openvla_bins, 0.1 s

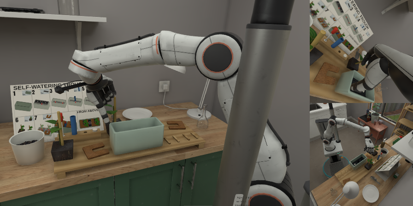R -216 40 898, 25 82 51, -31 -44 85, 56, tips 22 0 177, 25 93 156, 9 62 106, -14 57 94, -31 55 85. Base. Camera 579, 5 -93 -35

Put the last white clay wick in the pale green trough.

117 131 133 128 116 123 89 128 131 128 128 128 128 128 128 128 128 128 128 128 128 128 128 128 128
